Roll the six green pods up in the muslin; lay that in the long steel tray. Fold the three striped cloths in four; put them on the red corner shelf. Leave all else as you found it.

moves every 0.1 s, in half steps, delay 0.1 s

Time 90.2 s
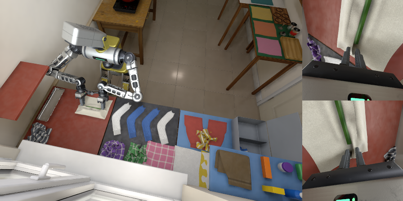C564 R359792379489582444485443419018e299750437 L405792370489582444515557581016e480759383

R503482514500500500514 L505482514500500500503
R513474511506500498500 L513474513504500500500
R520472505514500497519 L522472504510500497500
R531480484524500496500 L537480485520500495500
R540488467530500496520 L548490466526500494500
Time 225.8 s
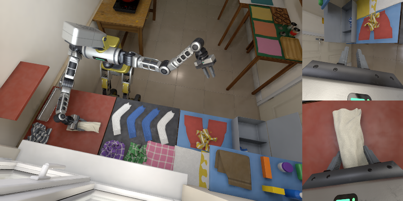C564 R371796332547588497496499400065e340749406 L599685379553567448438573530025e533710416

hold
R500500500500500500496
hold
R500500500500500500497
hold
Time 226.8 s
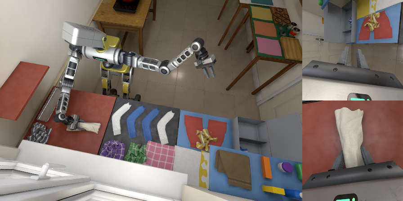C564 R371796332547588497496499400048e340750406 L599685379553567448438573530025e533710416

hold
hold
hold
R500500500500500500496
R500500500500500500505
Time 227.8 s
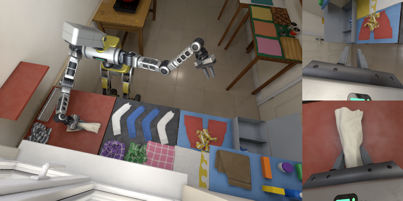C564 R371796332547588497495500400043e340750406 L599685379553567448438573530025e533710416

hold
hold
hold
R496482502500502500500
R492464507500506500500
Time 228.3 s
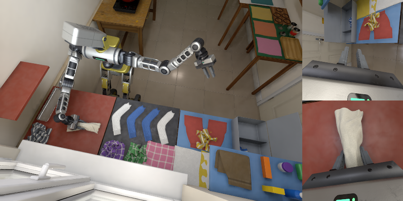C564 R371796332547588497495500400043e340750406 L599685379553567448438573530025e533710416

R485452515498512500500
R477452520498518500500
R469466520496524502500
R467482520492530503500
R462490523490532503500
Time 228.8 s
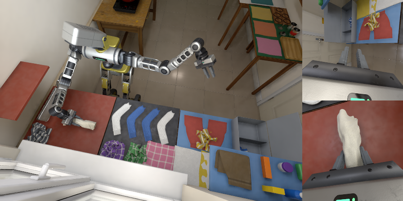C564 R365785337544589487478496402043e331755411 L599685379553567448438572530025e533710416

R458492525490532503500
R456494525490532503500
R456496527492532503500
R456496527492532505500
R454496527490532505500
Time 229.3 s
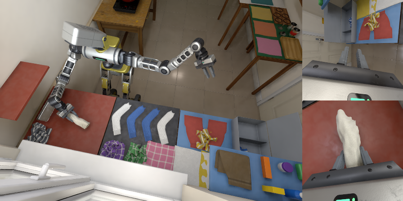C564 R353784344534588466449486415043e320765425 L599685379553567448438573530025e533710416

R454496527490532503500
R454494527490532503500
R454494527490532505500
R456494525492528505500
R473496516496518502500
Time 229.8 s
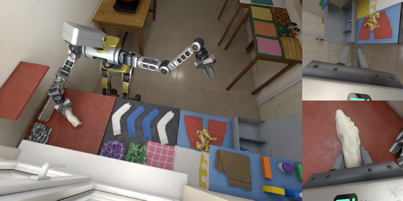C564 R340783352517585450427477436044e312770439 L599685379553567448438573530025e533710416

hold
R500500500
hold
hold
hold
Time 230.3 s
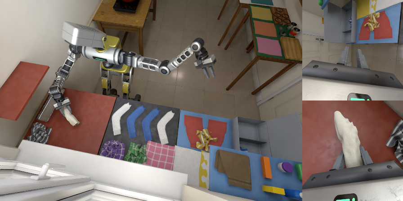C564 R338782353514584448424476440044e311770442 L599685379553567448438573530025e533710416

hold
hold
hold
hold
hold
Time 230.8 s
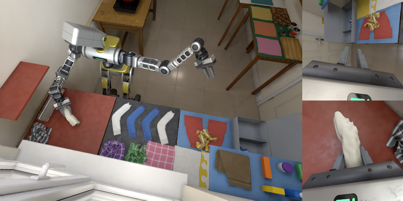C564 R338782353514584448424476440044e311770442 L599685379553567448438573530025e533710416

R479498512496514502500
R456498525492528505500
R446498530494534504500
R446500530498534504500
R446500530500534506500
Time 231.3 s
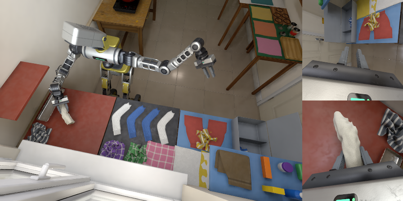C564 R329782358501582443414472458044e309772448 L599685379553567448438573530025e533710416

R446500532500534506500
R444500530498534506500
R446502532498532506505
R446502532498534506500
R446502532500534506500
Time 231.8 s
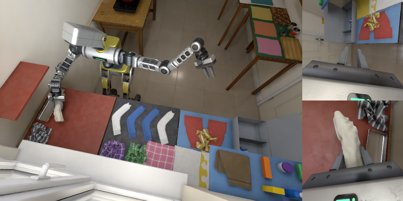C564 R314782367478581446407466487045e305772456 L599685379553567448438573530025e533710416

R446502530500534506500
R448500530498532504500
R446504532500526500500
R442508532500520496500
R444518530501516488500
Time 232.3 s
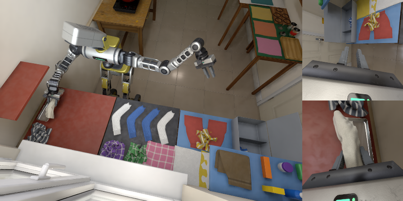C564 R298783375462580454408464514045e304771462 L599685379553567448438573530025e533710416

R450524526501512484500
R469516516499506490500
hold
hold
hold
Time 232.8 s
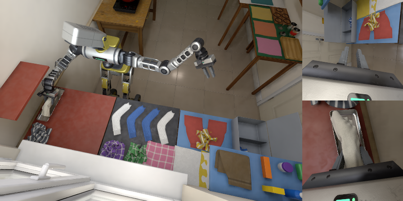C564 R290787380465583457406472521045e302771469 L599685379553567448438573530025e533710416

hold
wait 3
R498502496500502496490
R497508490499504492500
R495516488499504486490
R495520488499504484490
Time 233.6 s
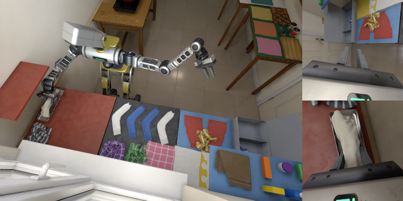C564 R289788379467584457406475523042e302771468 L599685379553567448438573530025e533710416

R497522492499504482490
R500524496499502482490
R500522500497502486500
R500516500497502490511
hold
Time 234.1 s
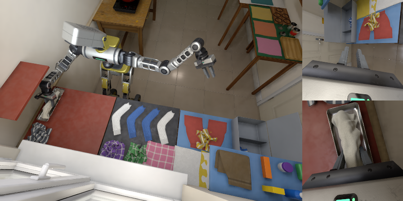C564 R289794377479588457404490526041e304773467 L599685379553567448438573530025e533710416

hold
hold
R500500500500500500508
hold
R500500500500500500506
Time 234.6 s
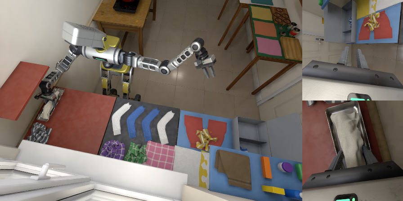C564 R289795377481588456404492526060e305773468 L599685379553567448438573530025e533710416

hold
hold
hold
hold
hold
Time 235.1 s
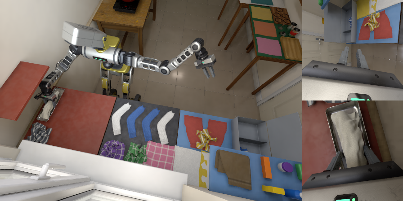C564 R289795377481588456404492526066e305773468 L599685379553567448438573530025e533710416

hold
hold
hold
hold
hold
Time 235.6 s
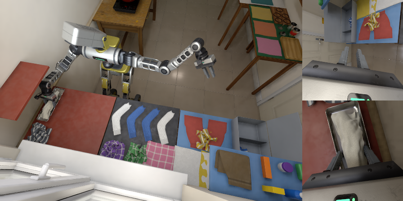C564 R289795377481588456404492526066e305773468 L599685379553567448438573530025e533710416

hold
hold
hold
R500494502 L481508487502502504500
R502484506500498504504 L460518471502504506500
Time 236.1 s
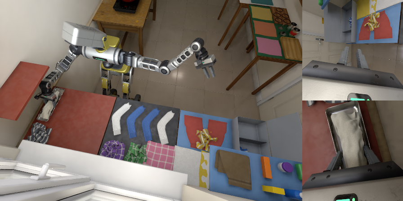C564 R289795377481588456404492526066e305773468 L599685379553567448438573530025e533710416

R505476508498498506500 L441526458503506508500
R505472510497498508500 L426532449503510510500
R507468510497496516500 L418534446503510510500
R506468506496494524500 L418536446503510512500
R510468501496492528500 L418536444505512514500
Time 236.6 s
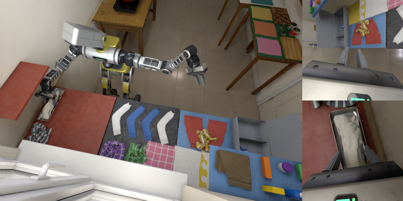C564 R290789379475585454404485524070e303772470 L582692367545572447436567536025e536716424

R514472493496492528494 L416536442505512512500
R520478470495496520500 L416536444503510512500
R529484452495498508494 L418534448503510512500
R534492439494498502500 L414536448503510512500
R531498436494496500495 L412536452505510512500
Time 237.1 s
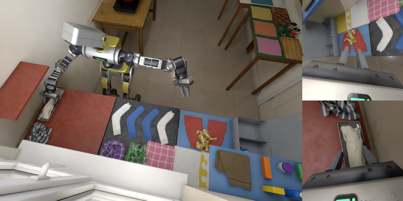C564 R295782373461577449408467520058e303771465 L559702352532578446433559545025e537716425

R531498436494496498500 L411536458505512512500
R531496434494498498494 L409536463503510510500
R527498432496498496500 L409536469503510510500
R523500432497496492493 L408538473503510510500e491508483
R517504431501496488500 L406538477503508510500e491508483
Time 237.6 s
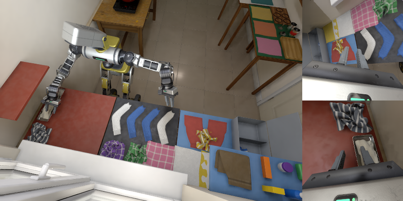C564 R303781355463575445407469520047e310773448 L534712341519582447432550553025e535719419

R513506431503496486493 L404536481503508510500e490510475
R511506431503494484500 L405536485505508510500e490512475
R511506433503494484497 L405538489505508510503
R508504447501496488500 L403538491503508508500
R505502464501498492500 L403538491503510508500
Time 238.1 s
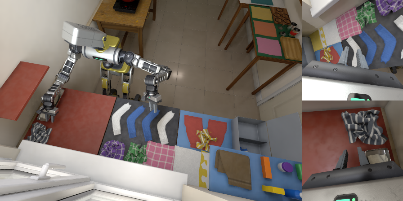C564 R307782336476580445403481515030e316768432 L507722336508585448432543560027e532722412

R501500482 L403536491503510510500
R502500494500500498500 L405536491503508510500
L403536493503508510500
L403536493505508510500
L403536495505508508500e463520459
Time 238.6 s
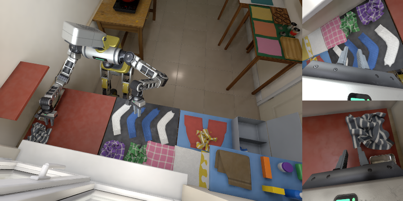C564 R308783331480581446402485514030e318765427 L480733334497587450434536566028e524728401

L404534497503508508500e461518461
L402532499503508508500e459518461
L402532499503508510500e453522461
L402530501503508510500
L402532505503508508500
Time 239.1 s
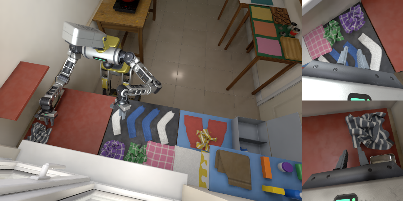C564 R308783331480581446402485514030e318766427 L453742333486588454437528572028e512733389

L402530505503508508500
L400528507503506508500
L400528509503506508500
L401526511503508508500
L403526511503508508500
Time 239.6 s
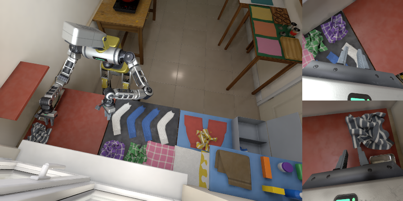C564 R308783331480581446402485514030e318765427 L425750334477588457440521577028e496740380

L403526511503508508500
L401528511503508508500
L401526511503506508500
L403526511503506508500
L403526511501508508503
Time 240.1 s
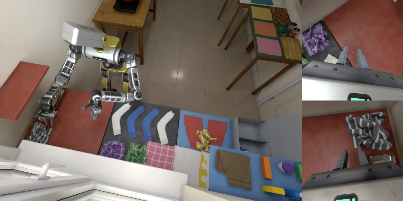C564 R308783331480581446402485514030e318765427 L398758338468587462444515581028e477744376

L401526511501508508500
L405526511503506508500
L425520510502504506500
L450514506500504504500
L476506502500502504500
